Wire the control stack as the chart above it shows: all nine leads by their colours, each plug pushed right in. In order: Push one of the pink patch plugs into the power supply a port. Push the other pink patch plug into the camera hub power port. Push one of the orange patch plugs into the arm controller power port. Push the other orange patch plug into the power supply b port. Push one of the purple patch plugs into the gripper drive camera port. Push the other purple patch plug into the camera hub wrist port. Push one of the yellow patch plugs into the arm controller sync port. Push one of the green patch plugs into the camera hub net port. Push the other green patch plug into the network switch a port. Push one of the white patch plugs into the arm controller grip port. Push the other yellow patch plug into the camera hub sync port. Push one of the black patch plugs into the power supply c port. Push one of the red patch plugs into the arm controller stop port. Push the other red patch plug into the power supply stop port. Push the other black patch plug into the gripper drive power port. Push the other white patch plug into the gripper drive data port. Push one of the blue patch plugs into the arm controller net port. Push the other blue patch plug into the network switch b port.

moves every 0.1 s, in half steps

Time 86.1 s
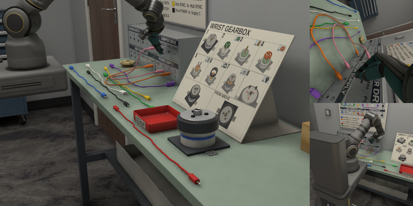C517 R504574655539590520462496592000t512533605i514542605m506536559e436490600

R515500505t500505498i500499499m500500503
R514500505t501506498i501497499m500500501
R511500504t501505498i501498499
Rt500504499i500499500
hold
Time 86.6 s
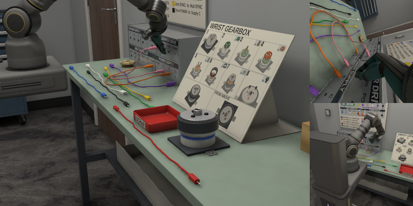C517 R507574656538590520462496592000t512533605i515542605m506536560e438492601

Rt500505498i500498499
Rt501506498m500500499
Rm500500498
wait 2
R502498500m500501499
Rt501504499
hold
